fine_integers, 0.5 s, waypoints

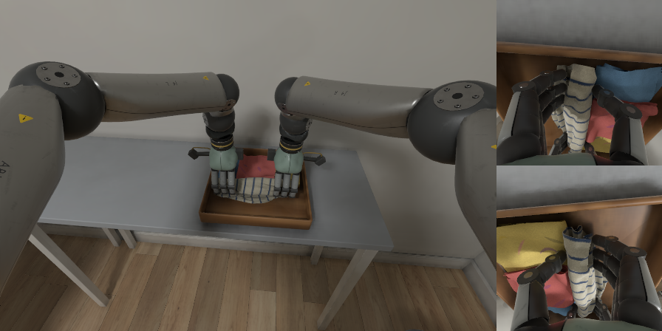R 658 -53 29, 1 3 -100, -100 0 -1, 38, tips 0 -28 145, 23 28 146, 0 28 147, -23 28 147. L 655 117 30, 2 -3 -100, 100 0 2, 39, tips 0 29 145, 23 -28 147, 0 -27 146, -23 -28 146. Base. Camera 140 8 554, 75 7 -66, 9 -100 0
65814,-5280,2926,-21999,22006,246,3839,0,-2823,14528,2303,2763,14642,0,2785,14652,-2303,2752,14683,65476,11712,2977,22008,21985,-112,3871,0,2922,14520,2303,-2783,14663,0,-2719,14642,-2303,-2760,14647,0,0,0

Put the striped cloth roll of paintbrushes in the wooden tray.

65604,-5339,2994,-21865,21860,-23,4150,0,-3074,14527,2303,2863,14642,0,2882,14651,-2303,2893,14676,65320,11697,2965,21900,21851,197,4254,0,3122,14520,2303,-2883,14663,0,-2933,14626,-2303,-2960,14647,-1,-6,-2
